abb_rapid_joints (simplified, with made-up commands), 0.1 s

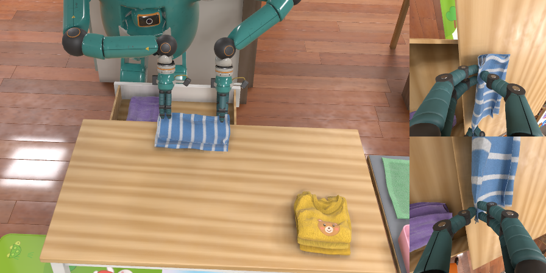R joints 101 17 -71 90 57 -93 91, 489 109 833, 36 0 -93, 93 1 36, 0, tips 0 -11 146, 12 6 147, -12 7 148. L joints 104 90 -96 124 -113 56 66, 493 302 833, 36 0 -93, 93 -1 36, 1, tips 0 13 145, 12 -6 145, -12 -4 146. Torso joints 411. Base. Camera 1845 270 1993, -73 -1 -68, -4 100 2
T_ROB_R: MoveAbsJ [100.9,17.4,-71.0,90.2,56.5,-93.5,91.2], v10, fine, tool0;
T_ROB_R: g_MoveTo 0.0;
T_ROB_R: Set_thumb [0.0,-10.5,145.8];
T_ROB_R: Set_index [11.5,6.3,147.4];
T_ROB_R: Set_middle [-11.5,6.7,147.7];
T_ROB_L: MoveAbsJ [103.9,89.8,-96.1,124.3,-112.6,56.4,66.4], v10, fine, tool0;
T_ROB_L: g_MoveTo 0.6;
T_ROB_L: Set_thumb [0.0,13.0,144.9];
T_ROB_L: Set_index [11.5,-5.6,145.4];
T_ROB_L: Set_middle [-11.5,-3.9,146.4];
Set_torso [410.7];
Set_base [0.0,0.0,0.0];

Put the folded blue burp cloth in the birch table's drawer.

T_ROB_R: MoveAbsJ [100.7,17.2,-72.3,93.0,56.9,-93.8,94.5], v150, fine, tool0;
T_ROB_R: Set_thumb [0.0,4.6,139.0];
T_ROB_R: Set_index [11.5,-5.8,141.8];
T_ROB_R: Set_middle [-11.5,-6.5,141.3];
T_ROB_L: MoveAbsJ [102.7,91.9,-96.4,127.6,-114.6,56.3,68.5], v150, fine, tool0;
T_ROB_L: g_MoveTo 0.0;
T_ROB_L: Set_thumb [0.0,1.8,139.1];
T_ROB_L: Set_index [11.5,1.5,142.1];
T_ROB_L: Set_middle [-11.5,5.8,141.4];
Set_torso [409.8];
Set_base [-0.1,0.0,0.0];
